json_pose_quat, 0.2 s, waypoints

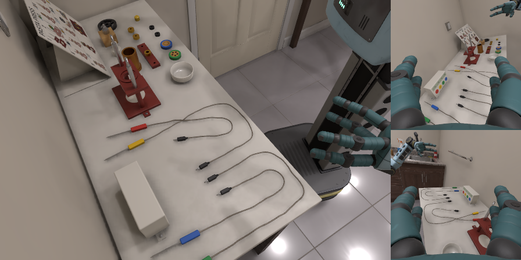R 547 -241 345, 13 99 -7, 97 -12 19, 112, tips 19 -66 131, 19 66 131, -19 66 131, -19 -66 131. L 404 352 351, 71 -70 -8, -68 -66 -31, 112, tips 19 66 131, 19 -66 131, -19 -66 131, -19 66 131. Base. Camera 680 568 757, -8 -55 -83, -97 22 -5
{"right": {"position": [0.547, -0.241, 0.345], "rotation": [0.398, -0.500, -0.533, -0.555], "gripper": 0.112, "thumb": [0.019, -0.066, 0.131], "index": [0.019, 0.066, 0.131], "middle": [-0.019, 0.066, 0.131], "ring": [-0.019, -0.066, 0.131]}, "left": {"position": [0.404, 0.352, 0.351], "rotation": [0.155, 0.627, -0.381, 0.662], "gripper": 0.112, "thumb": [0.019, 0.066, 0.131], "index": [0.019, -0.066, 0.131], "middle": [-0.019, -0.066, 0.131], "ring": [-0.019, 0.066, 0.131]}, "base": [0.000, 0.000, 0.000]}

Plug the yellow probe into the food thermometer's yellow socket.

{"right": {"position": [0.545, -0.241, 0.346], "rotation": [0.397, -0.499, -0.534, -0.555]}, "left": {"position": [0.402, 0.353, 0.352], "rotation": [0.155, 0.626, -0.381, 0.663]}, "base": [0.029, -0.020, 0.000]}
